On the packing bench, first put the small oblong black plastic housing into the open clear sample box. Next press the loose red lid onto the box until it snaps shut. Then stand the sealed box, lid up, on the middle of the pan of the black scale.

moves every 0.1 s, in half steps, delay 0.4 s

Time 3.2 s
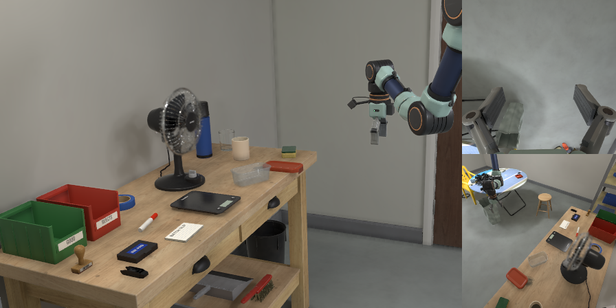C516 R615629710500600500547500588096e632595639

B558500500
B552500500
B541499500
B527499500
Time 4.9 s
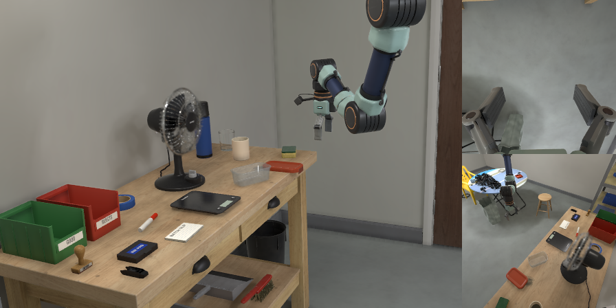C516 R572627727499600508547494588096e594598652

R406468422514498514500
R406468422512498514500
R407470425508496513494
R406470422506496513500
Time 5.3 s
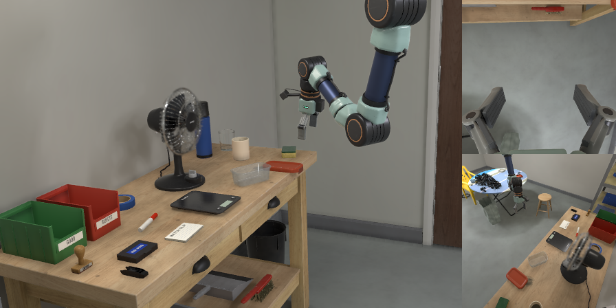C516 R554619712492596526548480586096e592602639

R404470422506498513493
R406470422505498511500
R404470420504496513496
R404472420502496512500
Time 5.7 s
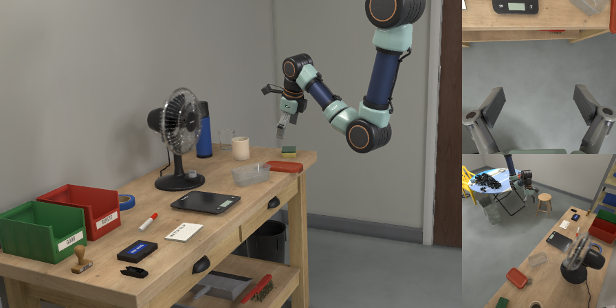C516 R535612695483592534548478585091e590603632

R404472420500496512496
R404472422501496510500
R406472422501496510496
R406472422498496512500
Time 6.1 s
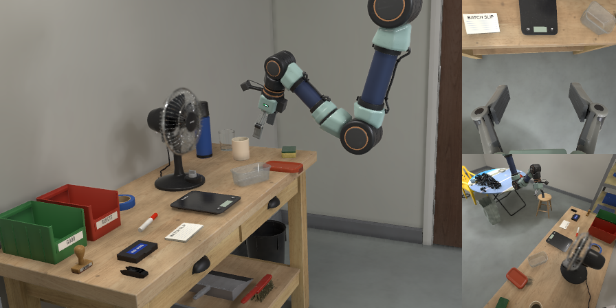C516 R516606678475589538549478584083e583602629

R402472420498496512496
R404474420497496510500
R404474420497496510496
R406474420497496510500
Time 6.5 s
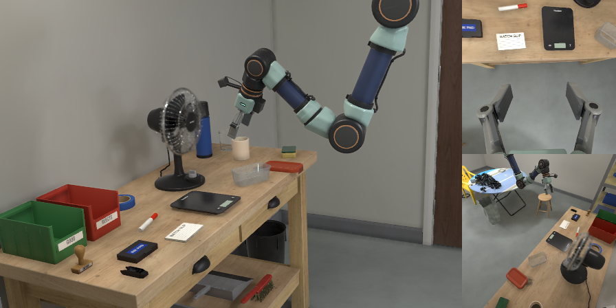C516 R497600662468587538549480585076e571598626

R406476420495496509496
R402476418493496507500
R402476418493496507494
R406478420493496507500
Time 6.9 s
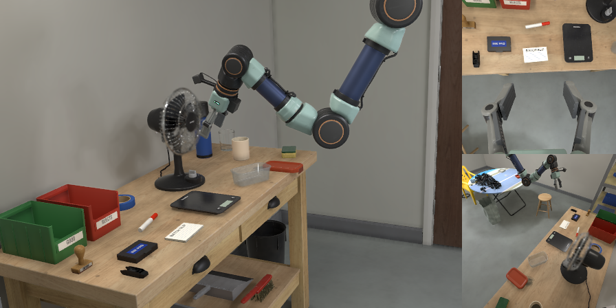C516 R477595645461585536548485586069e558592620

R404480418491496507492
R406482420489496505500
R413484425489498505496
R433490442492498503500
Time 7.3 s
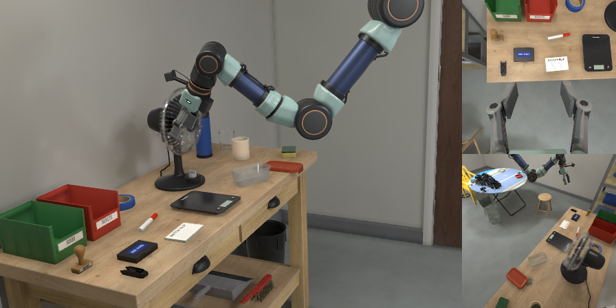C516 R458590628457584532547490588059e545582614

R455494459492498501500
R478498481
R493498495
hold
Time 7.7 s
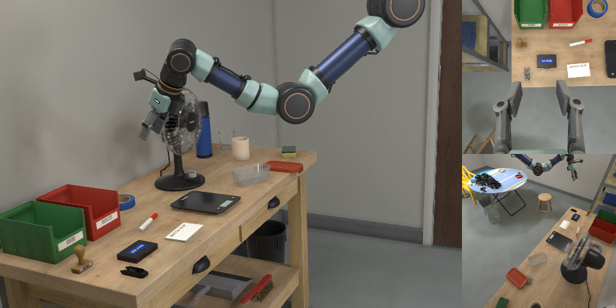C516 R439587611454585526546497589050e534568607

hold
R500502502
R500508500e500508500
R500516500e500518500
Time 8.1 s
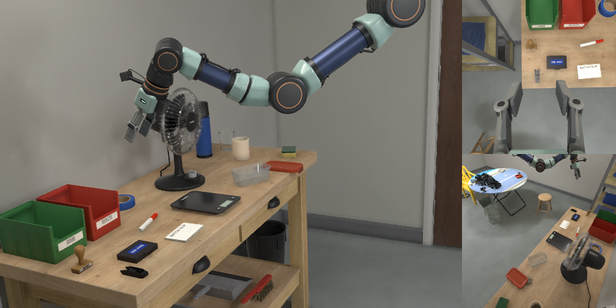C516 R435586607454586524545500589050e532566606

R500524500e500526500
R500530500e500532500
R500538500e500538500
R500546500e502544500
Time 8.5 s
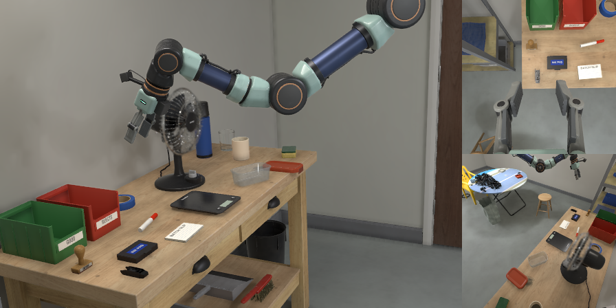C516 R435588608454586523545500589050e532568606

R500554500e504548501
R500554500e504548501
R500548500e502546500
R498542500e500544500
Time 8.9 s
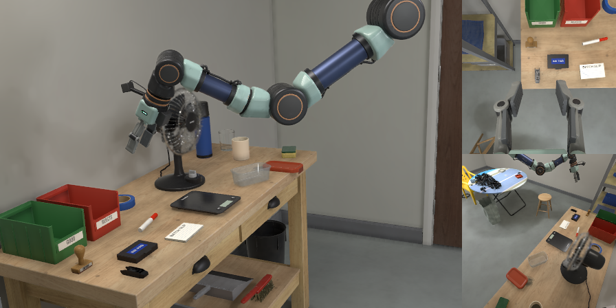C516 R435596608454586523545500589050e532575607

R500542500e500544500
R500542500e502544500
R500544500e502544500
R500542500e500544500
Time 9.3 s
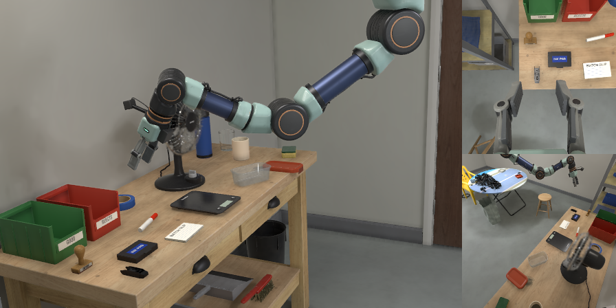C516 R435607608454586523545500589050e532585607

R500544500e500546500
R500544500e500546500
R500546500e502546500
R500542500e500544500
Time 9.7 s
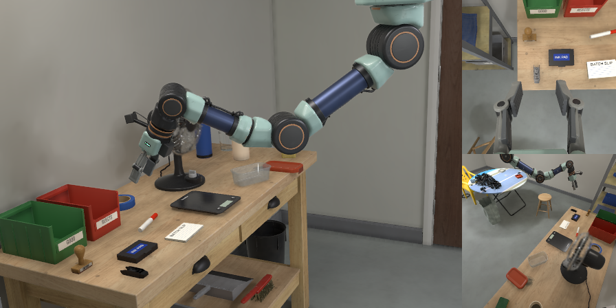C516 R435617608454586523545500589050e532595607

R500542500e500544500
R500546500e502546500
R500544500e502544500
R500542500e500542500
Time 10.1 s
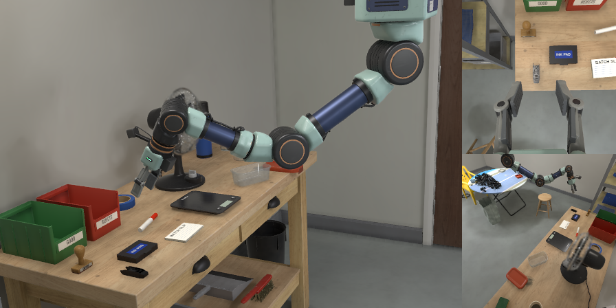C516 R435626608454586523545500589050e532604607

R500542500e502544500
R500546500e502544500
R500544500e500544500
R500542500e500544500
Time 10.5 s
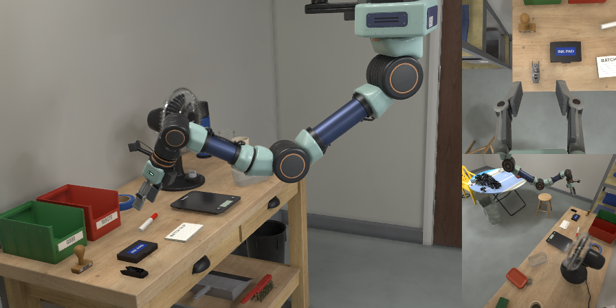C516 R435635608454586523545500589050e532613607

R500540500e500544500
R500546500e500546500
R500544500e500544500
R500546500e502546500
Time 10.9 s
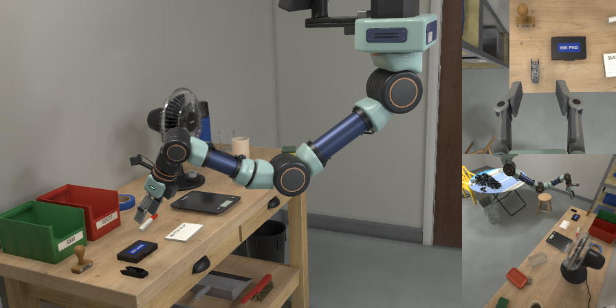C516 R435645608454586523545500589050e532623607

R500544500e500546500
R500540500e500544500
R500536500e498542500
R500526500e498534500
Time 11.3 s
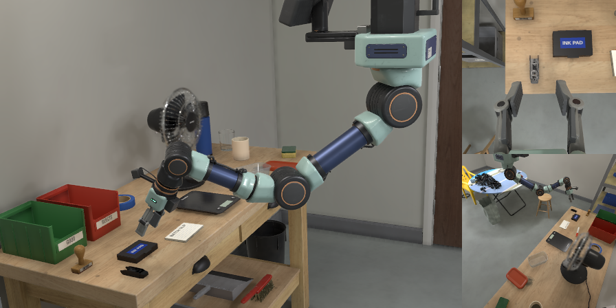C516 R435654608454586523545500589050e532632607

R500520500e500524500
R498510500
hold
R500502500
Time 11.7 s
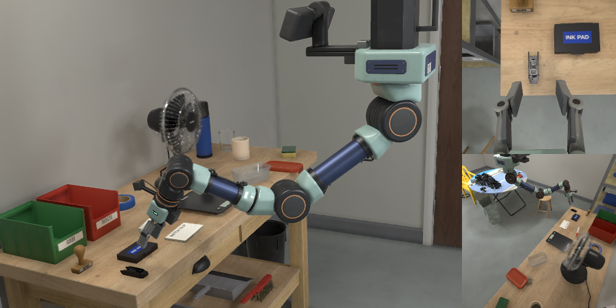C516 R435662608454586523545500589050e532641607

hold
hold
hold
R492516501
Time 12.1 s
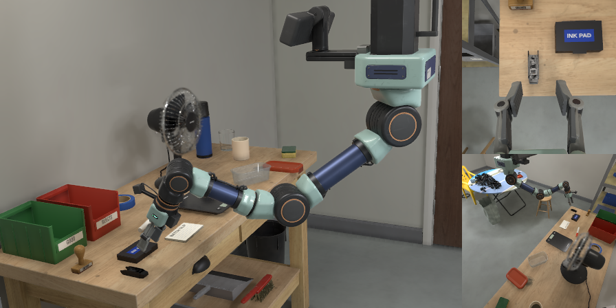C516 R435663608454586523545500589050e532642606

R480534501500500500497
R465556503
R457568506500500502500
R458568508
R467558508500500502500
R477542507
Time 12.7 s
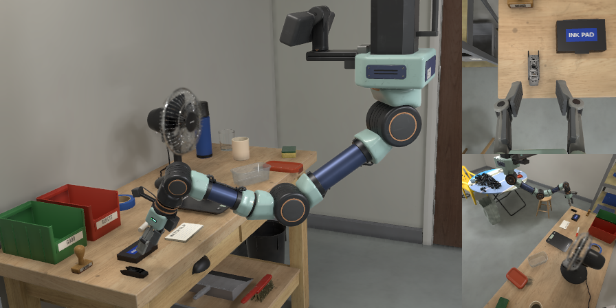C516 R432668608454586524546500589047e530640607

R485526506
R493512505
R498504502
hold
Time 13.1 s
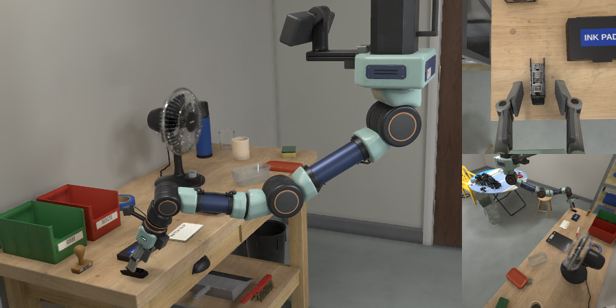C516 R425681609454586524546500589047e526633607

R500500500500500500471
hold
hold
hold
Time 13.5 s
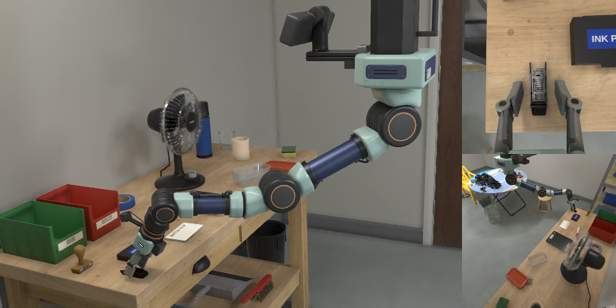C516 R423683610454585524546500589047e526632608

hold
hold
R500498500
R500478500500500500490
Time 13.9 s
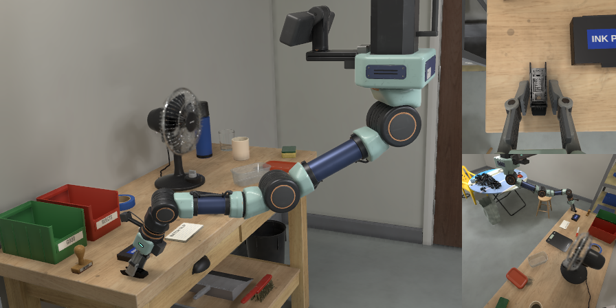C516 R423683610454586524546500589025e526632608

R500454500
R498426500
R498408500
R500414500
R500440500
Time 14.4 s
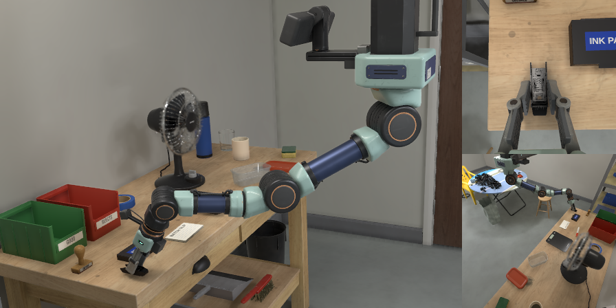C516 R423679610454585524546500589025e526632608

R500470500
hold
hold
hold
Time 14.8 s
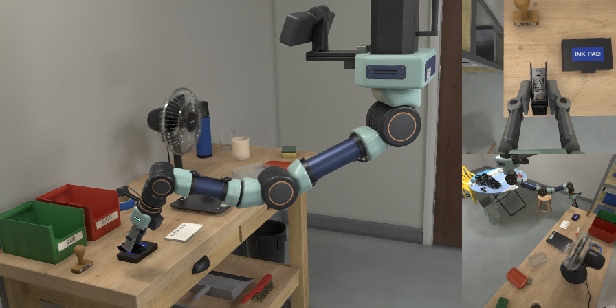C516 R423662610454586524546500589025e524629607

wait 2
B499496500
B500489500
B500480500
B500472500
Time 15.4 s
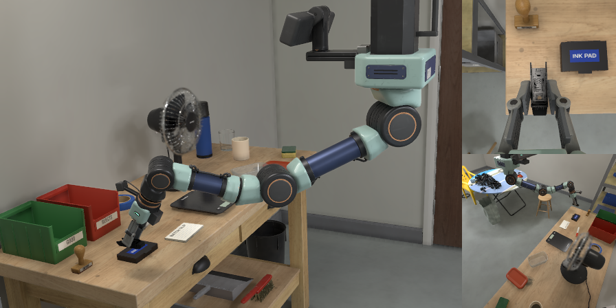C516 R423661610454585524546500589025e524628607

B500463500
B500456500
B500451500
B500445500
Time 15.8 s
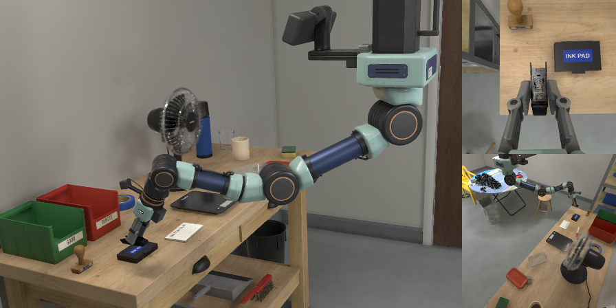C516 R426661616454585524546500589025e527628614

B500440500
B500436500
B501432500
B501429500
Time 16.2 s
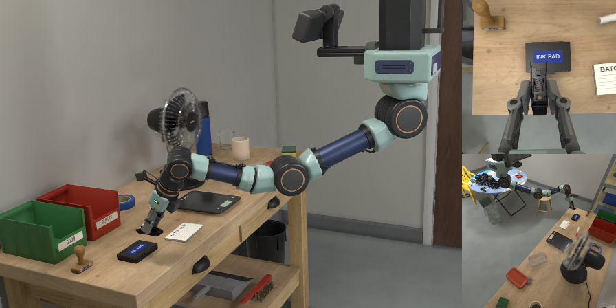C516 R436661634454586524546500589025e537628632

B500427500
B500426500
B500428500
B500430500
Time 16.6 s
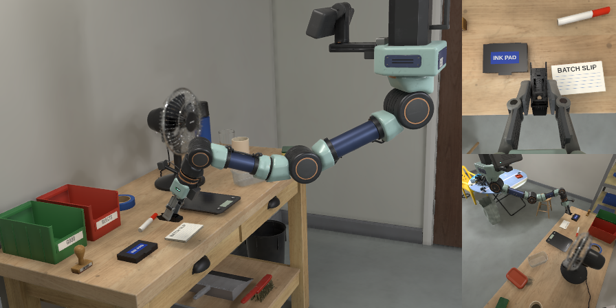C516 R449661660454585524546500589025e550628657

B500432500
B500435500
B500439500
B501445500
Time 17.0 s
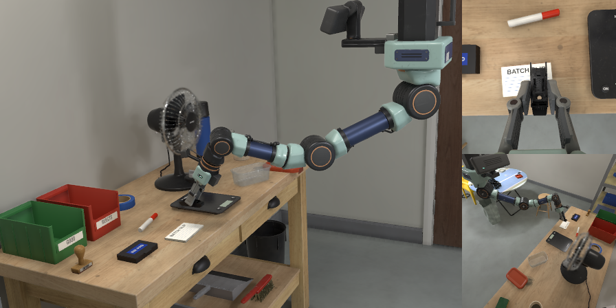C516 R464661687454586524546500589025e565628685

B501450500
B500458500
B500465500
B500473500
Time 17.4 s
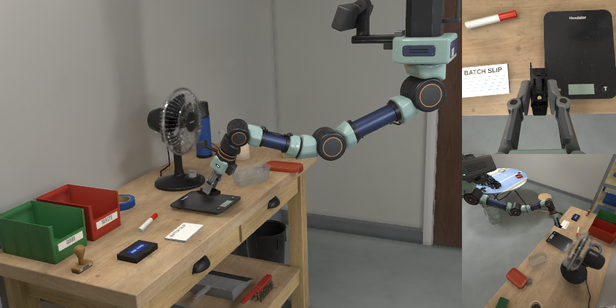C516 R476661710454586524546500589025e577628708

B500481500
B500489500
hold
hold
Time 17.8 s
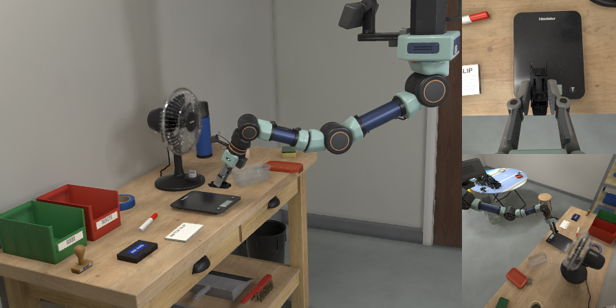C516 R484661724454585524546500589025e584628721

hold
hold
hold
R508500517500494500500
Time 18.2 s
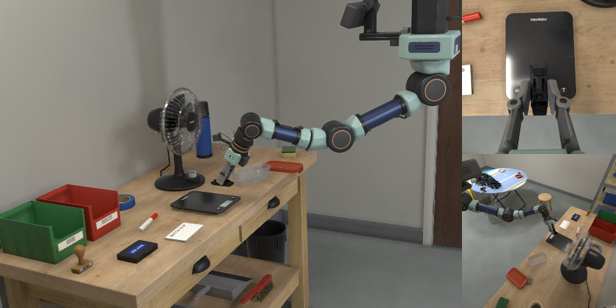C516 R485661726454585524546500589025e585628724

R519500537500486500500
R534500563500476500500
R544500579500470500500
R548502589500466500500
R548502593500464498500
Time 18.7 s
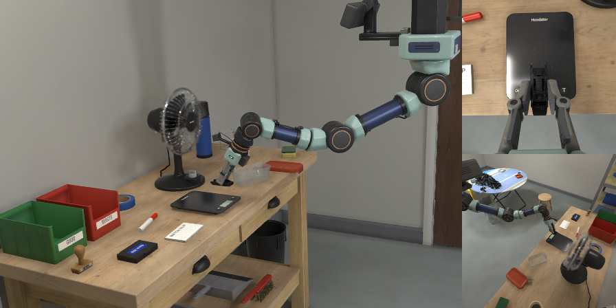C516 R486661728453585522543500590025e587632726

R548500593500464498500
R548500593500466498500
R552500594500464500500
R550500594500464500500
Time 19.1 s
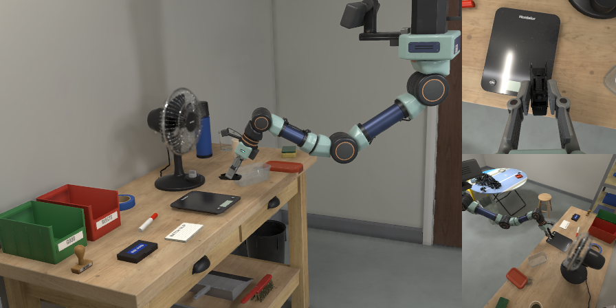C516 R495661746449585511522500598025e594645739

R550500594500464500500
R548498591500466498500
R550498594500464498500
R550500594500464500500
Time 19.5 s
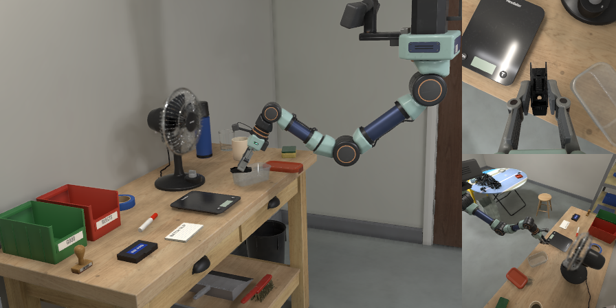C516 R505661765448585498496500600025e600650753

R550500592500466500500
R547500583500468498500
R537498568500474498500
R524500546500482500500
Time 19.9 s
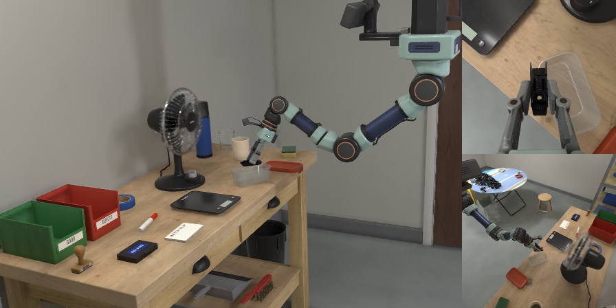C516 R515660785451585484470500595025e604648768

R511500520
R503500506
hold
hold
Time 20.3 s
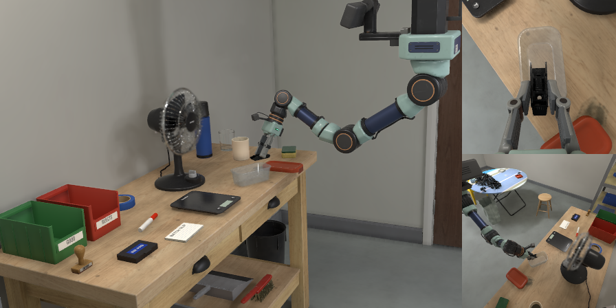C516 R524660802455586474450500587025e607644778

hold
R487508492
R474518482
R456530470502498500500
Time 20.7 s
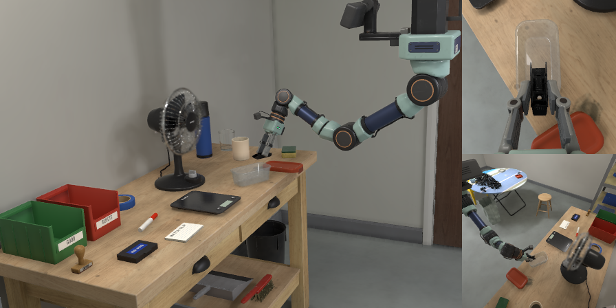C516 R525660803456586473449500586025e607643778

R446542466
R452558469
R470568480
R487568490
R493558495
